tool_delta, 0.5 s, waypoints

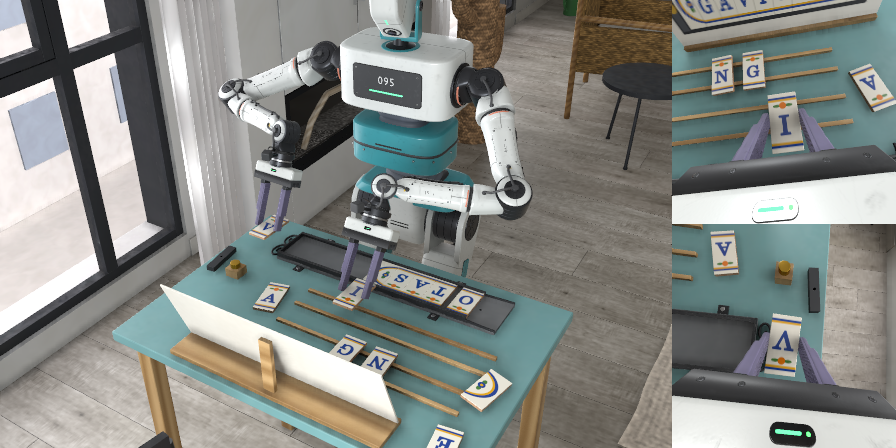R -228 1104 1802, -24 91 -35, -82 0 58, 54. L 3 1102 1482, -31 82 -47, -84 0 55, 54. Base. Camera 1168, -2 52 85, 100 4 0

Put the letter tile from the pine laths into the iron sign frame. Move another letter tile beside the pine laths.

R575312531500500498491 L435336451500500500491
